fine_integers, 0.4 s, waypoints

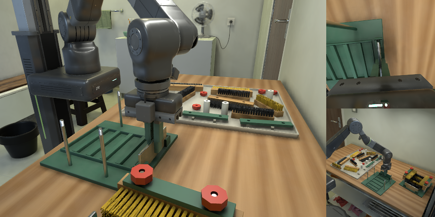R 537 -402 37, 0 0 -100, 100 -9 0, 5. Base. Camera 693 -799 301, -30 88 -38, 95 32 -1
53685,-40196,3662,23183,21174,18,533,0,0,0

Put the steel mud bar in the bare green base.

53678,-40194,3633,23215,21180,12,1735,-4,63,7
